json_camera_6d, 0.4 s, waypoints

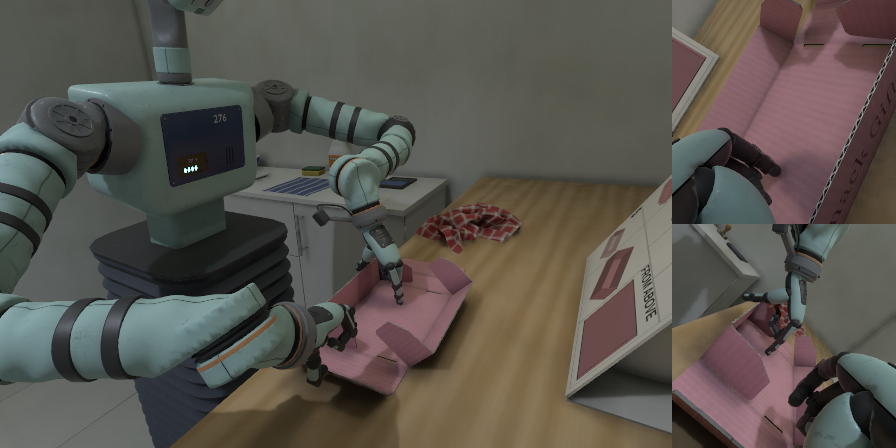R 2 170 502, 28 78 56, 54 -61 57, 28, tips 13 12 90, 13 68 92, 6 37 63. L 81 115 708, -2 86 51, -64 -40 65, 71, tips 7 24 97, 10 -84 105, 5 -37 63. Base. Camera 376, -8 -94 -34
{"right": {"position": [0.002, 0.170, 0.502], "rotation": [-0.792, -0.144, 0.593, 0.542, -0.614, 0.574], "gripper": 0.028, "thumb": [0.013, 0.012, 0.090], "index": [0.013, 0.068, 0.092], "middle": [0.006, 0.037, 0.063]}, "left": {"position": [0.081, 0.115, 0.708], "rotation": [-0.764, 0.310, -0.566, -0.644, -0.400, 0.651], "gripper": 0.071, "thumb": [0.007, 0.024, 0.097], "index": [0.010, -0.084, 0.105], "middle": [0.005, -0.037, 0.063]}, "base": [0.000, 0.000, 0.000]}

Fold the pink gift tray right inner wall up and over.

{"right": {"position": [-0.008, 0.203, 0.494], "rotation": [-0.807, -0.141, 0.574, 0.533, -0.594, 0.602], "gripper": 0.029, "thumb": [0.013, 0.010, 0.090], "index": [0.013, 0.069, 0.091], "middle": [0.006, 0.037, 0.063]}, "left": {"position": [0.078, 0.121, 0.708], "rotation": [-0.684, 0.323, -0.654, -0.722, -0.423, 0.547], "gripper": 0.071, "thumb": [0.004, 0.023, 0.096], "index": [0.013, -0.083, 0.105], "middle": [0.005, -0.036, 0.062]}, "base": [0.000, 0.000, 0.000]}
